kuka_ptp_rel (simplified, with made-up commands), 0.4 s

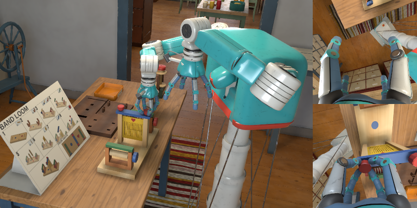R joints 68 27 -60 99 74 -101 160, 405 -59 204, -1 0 -100, 16 -99 0, 26, tips 0 -20 122, 20 0 122, 0 20 123, -20 0 122. L joints 93 77 -60 118 -64 102 -23, 348 269 433, 0 0 -100, 0 -100 0, 126, tips 0 73 123, 73 0 123, 0 -73 123, -73 0 123. Torso joints 554. Base. Camera 695 1226 915, -22 -86 -46, -97 22 6

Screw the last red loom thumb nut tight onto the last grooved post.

R: PTP_REL {A1 2.34, A2 1.56, A3 -2.87, A4 0.61, A5 2.20, A6 2.85, A7 -35.16}
R: GRIP(31.3)
R: SET_thumb({thumb_x 0.0, thumb_y -1.3, thumb_z 0.1})
R: SET_index({index_x 0.9, index_y 0.0, index_z 0.1})
R: SET_middle({middle_x 0.0, middle_y 2.2, middle_z 0.2})
R: SET_ring({ring_x -1.3, ring_y 0.0, ring_z 0.1})
